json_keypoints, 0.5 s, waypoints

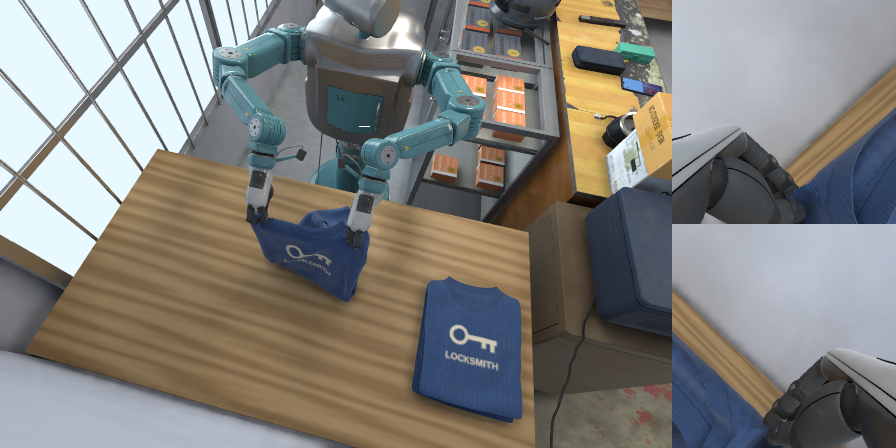R 723 -117 268, 21 0 -98, 98 1 21, 0, tips 12 39 125, 22 48 125, 1 51 124. L 721 119 268, 21 0 -98, -98 0 -21, 2, tips 15 -36 125, 20 -53 126, 4 -53 127. Base. Camera 1117 143 1045, -48 -9 -87, -25 97 4
{"right": {"points": [698.5, -117.4, 385.6, 713.5, -117.4, 266.1, 733.1, -117.2, 270.3], "thumb": [11.7, 39.4, 124.6], "index": [21.8, 48.0, 124.9], "middle": [1.5, 50.8, 124.1]}, "left": {"points": [695.9, 119.1, 385.3, 709.9, 119.2, 265.6, 731.3, 119.3, 270.1], "thumb": [14.9, -36.3, 124.7], "index": [20.2, -53.1, 126.0], "middle": [3.7, -53.3, 126.7]}, "base": [0.0, 0.0, 0.000]}

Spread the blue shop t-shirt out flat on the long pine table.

{"right": {"points": [698.4, -117.6, 385.7, 713.5, -117.6, 266.2, 733.0, -117.4, 270.3], "thumb": [20.8, 80.0, 101.8], "index": [17.1, 22.4, 109.7], "middle": [4.7, 39.5, 118.2]}, "left": {"points": [695.7, 119.3, 385.5, 680.1, 119.2, 259.6, 760.9, 119.6, 276.7], "thumb": [15.3, -7.1, 124.6], "index": [21.2, -86.3, 125.3], "middle": [4.6, -86.4, 125.3]}}
